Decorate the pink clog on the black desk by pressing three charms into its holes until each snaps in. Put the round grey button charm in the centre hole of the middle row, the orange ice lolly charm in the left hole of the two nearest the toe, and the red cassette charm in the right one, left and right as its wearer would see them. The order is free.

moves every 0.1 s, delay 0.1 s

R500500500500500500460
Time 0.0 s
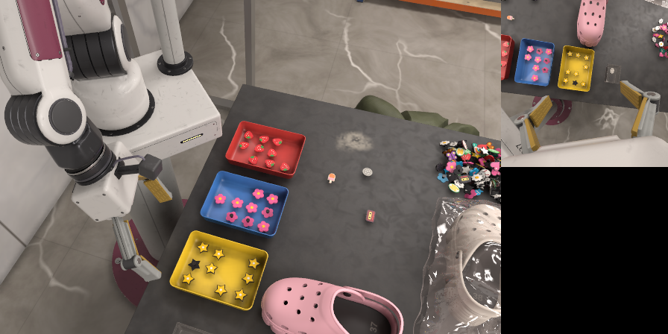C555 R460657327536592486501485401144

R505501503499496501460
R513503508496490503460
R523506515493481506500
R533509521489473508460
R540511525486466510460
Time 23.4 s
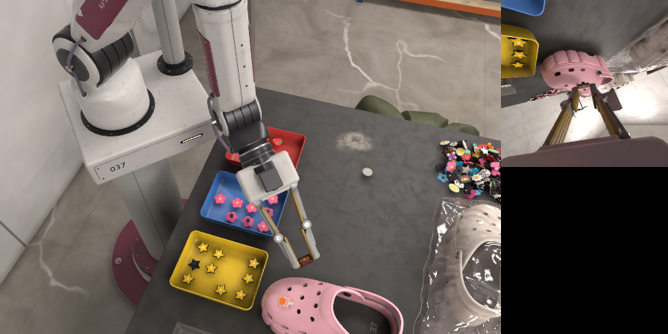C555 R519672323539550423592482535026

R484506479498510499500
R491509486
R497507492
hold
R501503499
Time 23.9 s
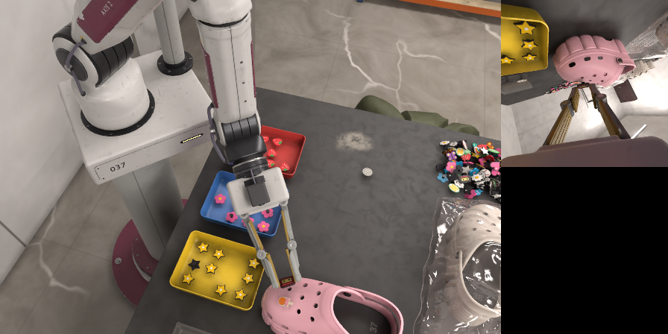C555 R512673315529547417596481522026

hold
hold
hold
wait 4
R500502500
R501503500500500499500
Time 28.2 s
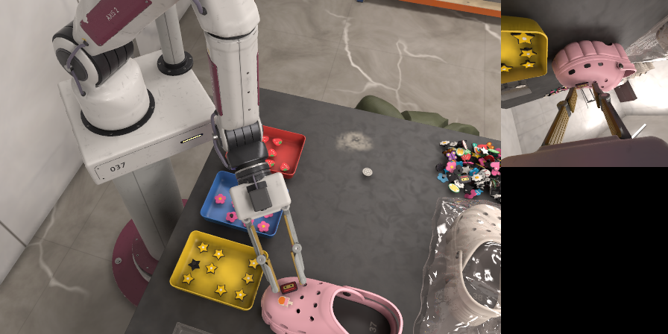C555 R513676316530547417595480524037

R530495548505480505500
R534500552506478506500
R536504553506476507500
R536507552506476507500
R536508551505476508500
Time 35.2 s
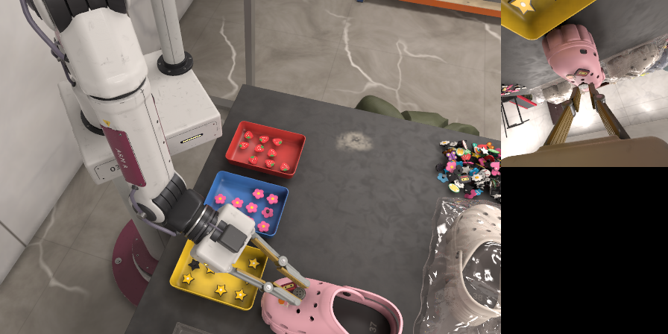C555 R515672308579544459552487585021

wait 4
R501502501499501500500
R501503501
R501505501
R501505500
R502505500
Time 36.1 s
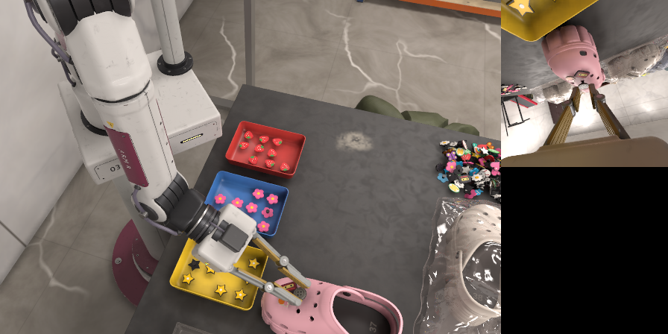C555 R516673309579544458552487584021

R502505499
R502505499
R502505499
R502506499
hold
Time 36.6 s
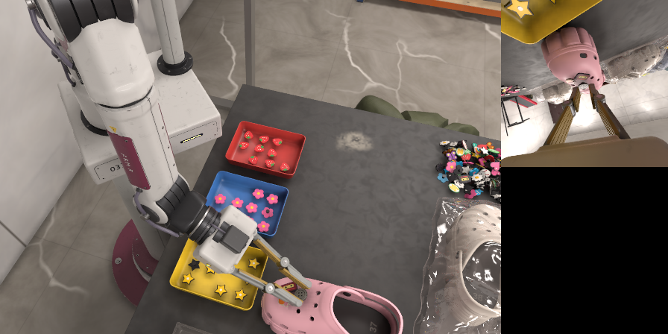C555 R516674309579543458552487584021

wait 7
R501502500
R500499501
R499499500
R499499500500500501500
hold
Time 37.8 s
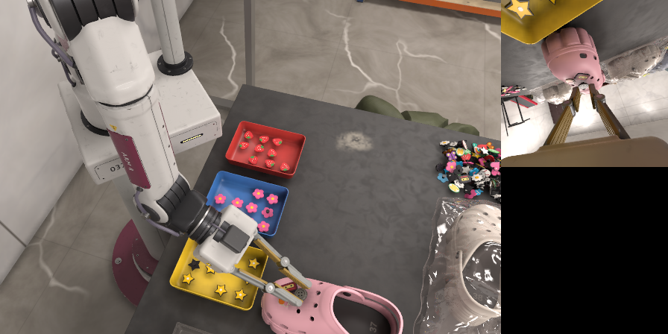C555 R516674309579544457552487584021

hold
R501501500
R501503499
R502504499
R502505499
hold
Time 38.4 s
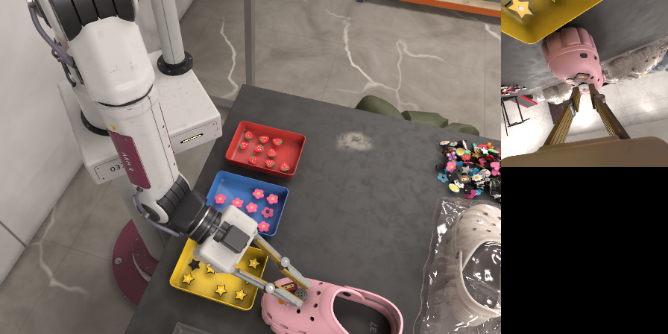C555 R516674309579544457552488584021

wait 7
R501502500
R500499501
R499499500
hold
hold
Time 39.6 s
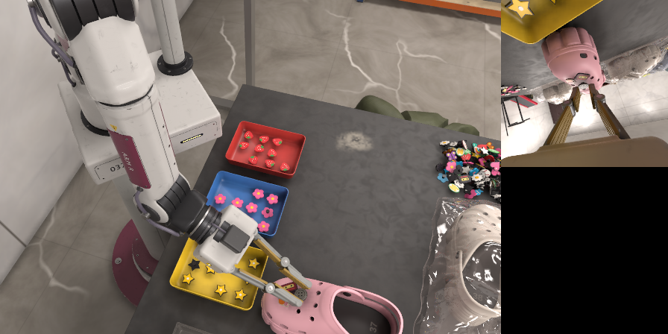C555 R516674309579544457552488584021

hold
R501501500
R502502500
R502504499
R502505499
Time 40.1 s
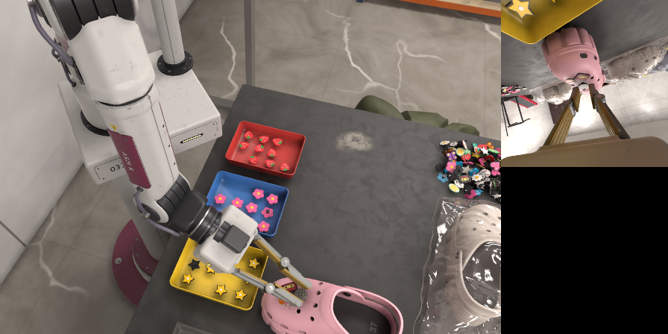C555 R516674309579544457552488584021

hold
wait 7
R500502500
R500499501
R500498500
R500498499
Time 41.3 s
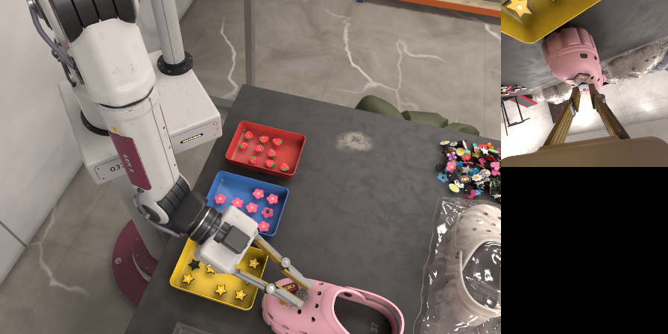C555 R516674308579544457552488584021

hold
R501500499
R501501500
R502503500
R502504500
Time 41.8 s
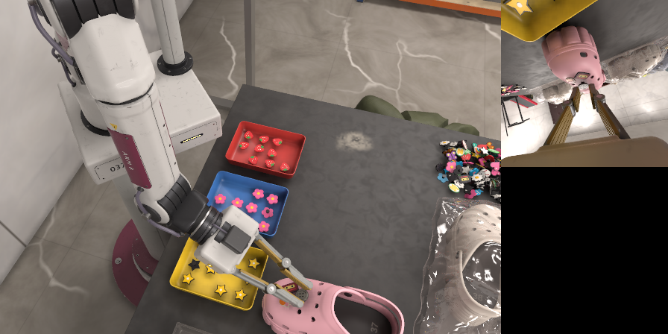C555 R517673308579544457552488584021

R502505499
R502506499
hold
hold
hold
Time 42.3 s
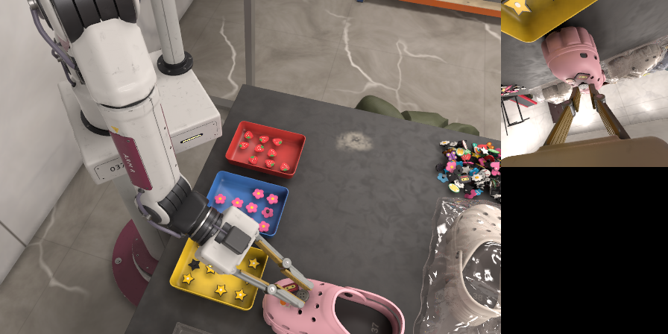C555 R517674308579543457552488584021

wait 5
R501502500
R500499501
R499499501
hold
hold
R499500500
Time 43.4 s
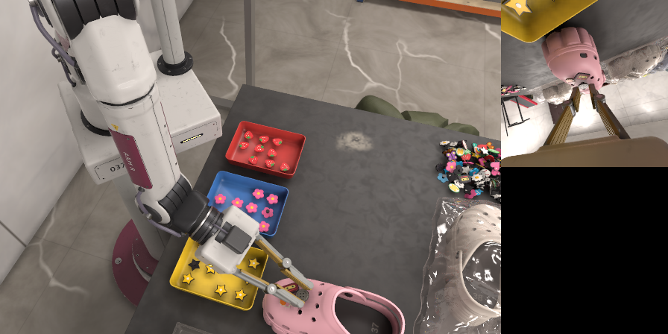C555 R517673308579544457552488584021

R500501500
R501503500
R502504500
R502505500
R502506500
hold
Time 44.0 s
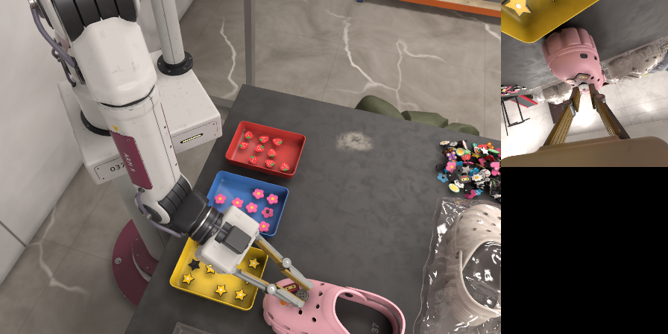C555 R517674308579544457552488584021

hold
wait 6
R501502500
R500499501
R500498500
R501498499
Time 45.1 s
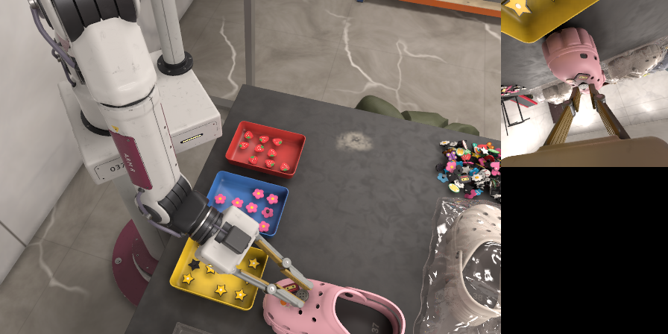C555 R517674308579544457552488584021

R502498498
hold
R501501499
R501502499
R502504499
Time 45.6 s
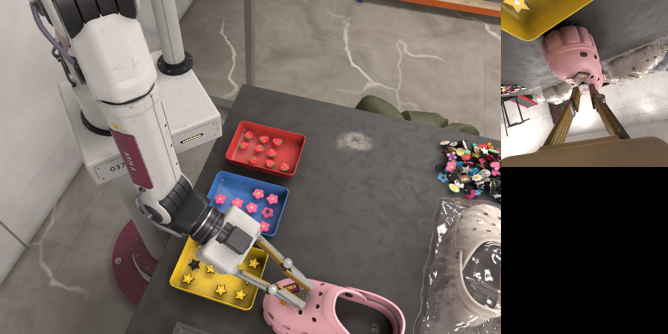C555 R517673308579544457552488584021

R502505499
R502506499
hold
hold
hold
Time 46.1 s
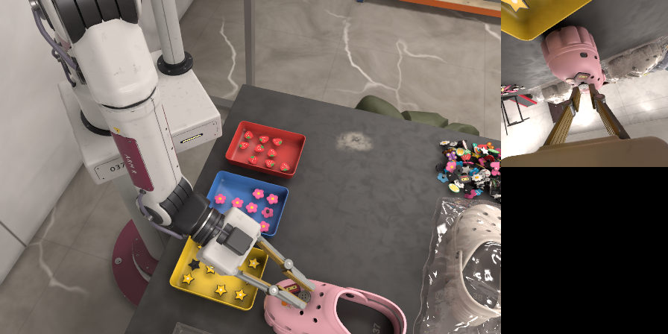C555 R518673308580543457552488584021

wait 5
R500502500
R499499501
R498499502
hold
R498500502
R499501501
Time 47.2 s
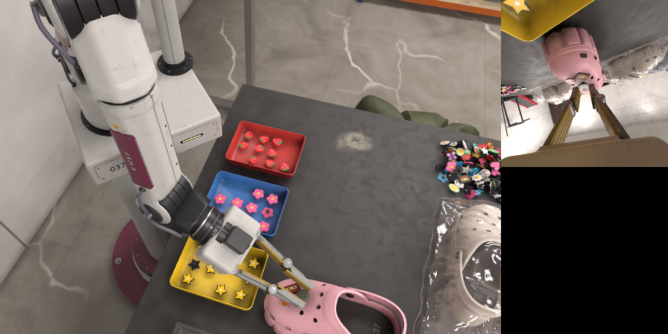C555 R517673308579544457552488584021

R500502500
R501503499
R502504499
R502505499
R502506500
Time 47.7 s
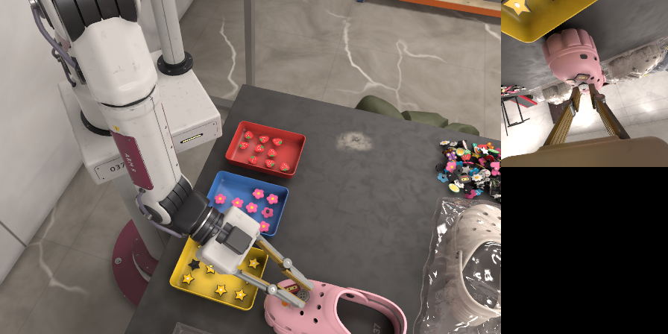C555 R517674308579544457552488584021

hold
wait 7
R501503500
R500500501
R500499501
hold
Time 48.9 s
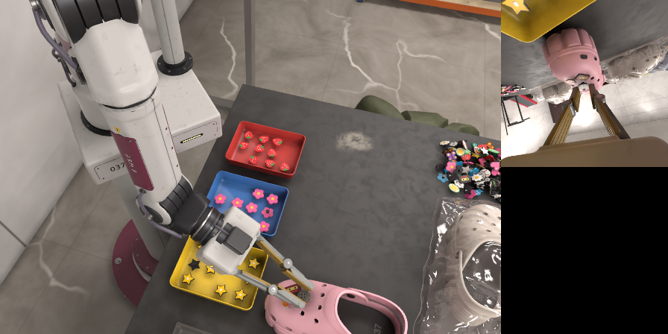C555 R517674308579544457552488584021

R500498500
R501498498
hold
hold
hold
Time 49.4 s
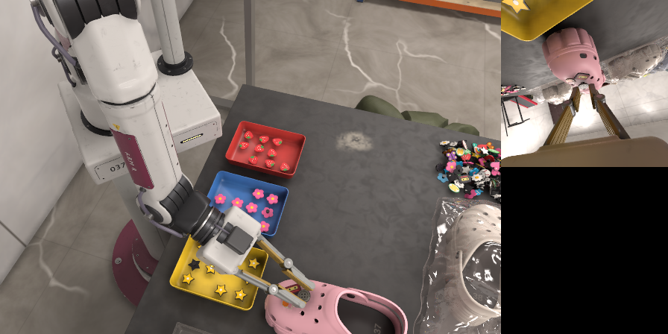C555 R518673308579544457552488584021

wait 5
R500501499
hold
hold
hold
R500501500
hold
R501502500
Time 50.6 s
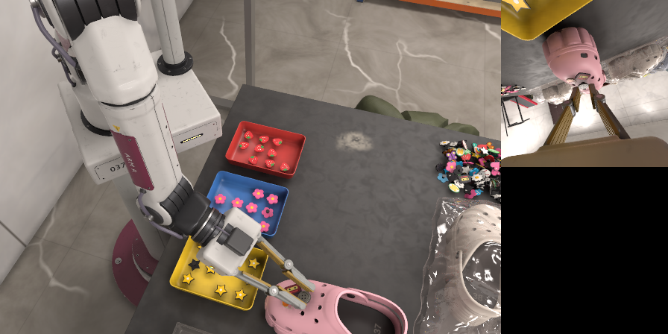C555 R518674307579544457552488584021

R501503500
R502504500
R502504500
hold
hold
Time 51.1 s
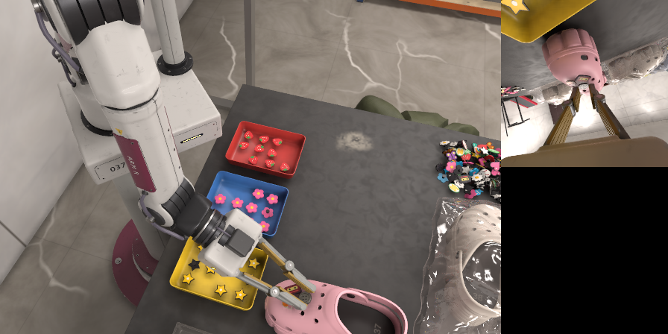C555 R518675307579544457552488584021

hold
R501503500
R501506499
R502508499
R502510499
R502511499
R502511499
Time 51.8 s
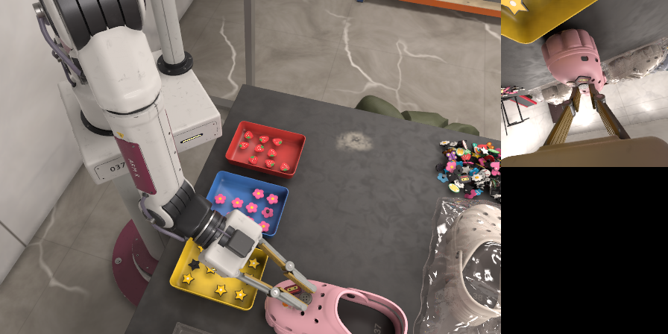C555 R518675307579543457552488584021

hold
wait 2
R502508499
R501505500
R501502500
R500501500501500502510
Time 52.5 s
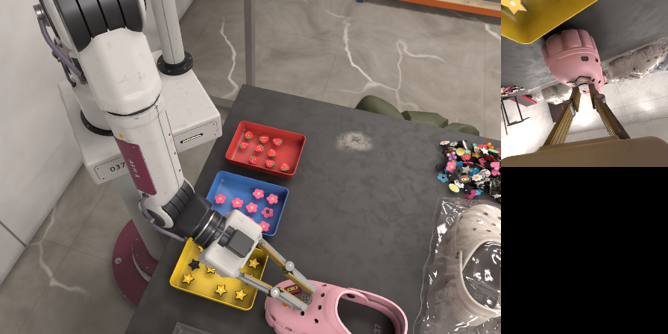C555 R518675307580543457552488584021

R500501500501500501509
hold
hold
hold
hold
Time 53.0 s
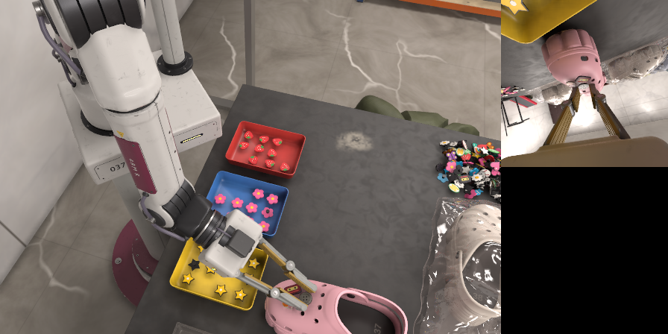C555 R518675307579544457552488584030

hold
hold
R496490501
R490479504499501500530
R484466507500500500500
R479461509
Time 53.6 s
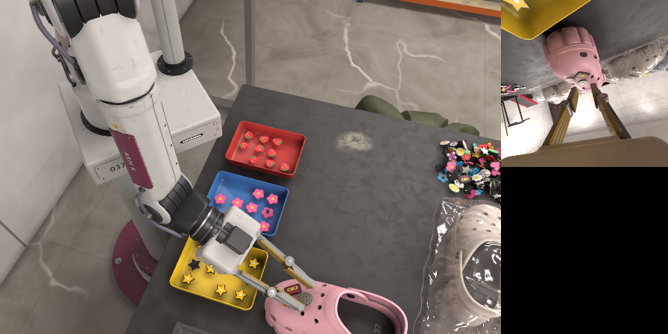C555 R517672308579544457553488584031

R480463509
R483471509
R489482506
hold
hold
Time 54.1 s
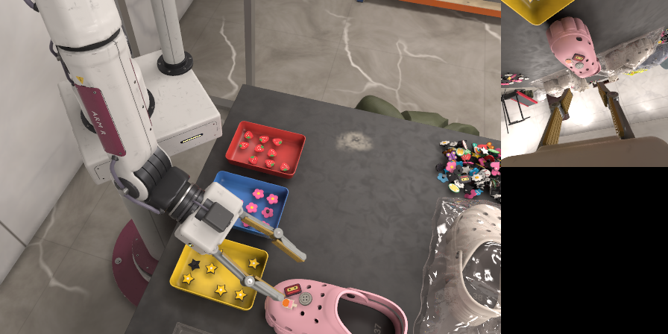C555 R510660311579544457552488584061

hold
hold
hold
hold
hold
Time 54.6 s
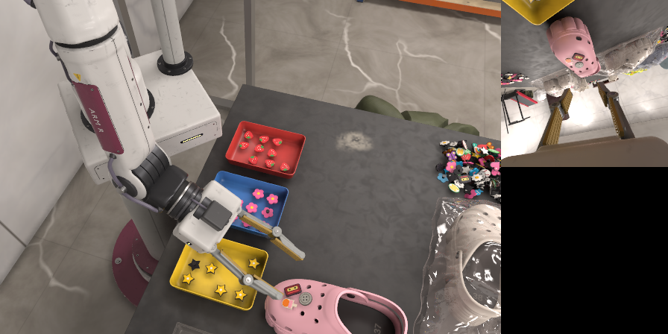C555 R510659312579544458552488584061

hold
hold
hold
hold
hold
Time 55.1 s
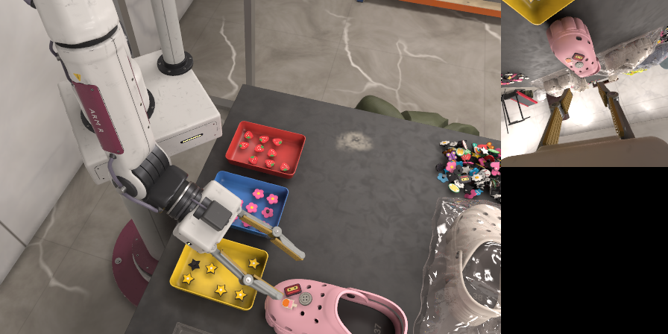C555 R510659312579544458552488584061

done
